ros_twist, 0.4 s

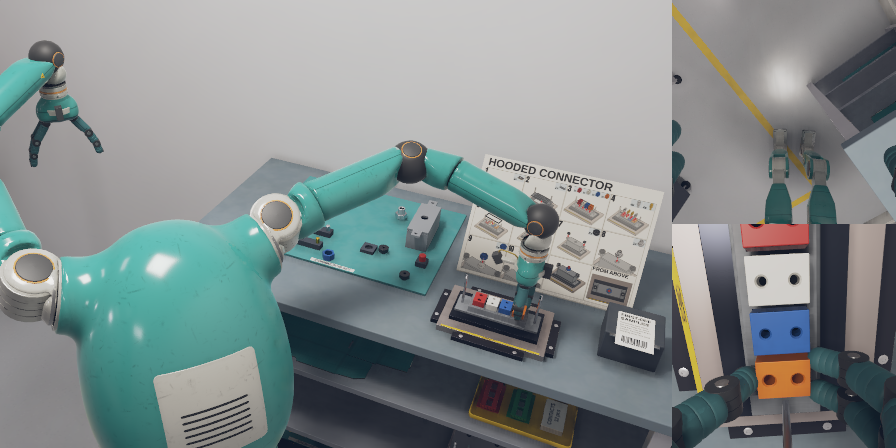R -175 -720 65, 1 -2 -100, 63 -78 2, 30, tips 0 -24 145, 12 23 147, -12 23 147. L 552 98 273, 0 0 -100, 0 -100 0, 126, tips 0 75 145, 12 -74 147, -12 -74 147. Base. Camera -999 208 1031, 73 -40 -55, -46 -89 4

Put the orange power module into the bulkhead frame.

right_twist: {linear: {x: 0.000, y: 0.000, z: 0.000}, angular: {x: 0.00, y: 0.00, z: 0.00}}
right_gripper: {position: 0.044}
right_thumb: {thumb_x: 0.000, thumb_y: -0.018, thumb_z: 0.001}
right_index: {index_x: 0.000, index_y: 0.019, index_z: 0.001}
right_middle: {middle_x: 0.000, middle_y: 0.019, middle_z: 0.001}
left_twist: {linear: {x: 0.000, y: 0.000, z: 0.000}, angular: {x: 0.00, y: 0.00, z: 0.00}}
left_gripper: {position: 0.126}
left_thumb: {thumb_x: 0.000, thumb_y: 0.000, thumb_z: 0.000}
left_index: {index_x: 0.000, index_y: 0.000, index_z: 0.000}
left_middle: {middle_x: 0.000, middle_y: 0.000, middle_z: 0.000}
cmd_vel: {linear: {x: 0.000, y: 0.000}, angular: {z: 0.000}}
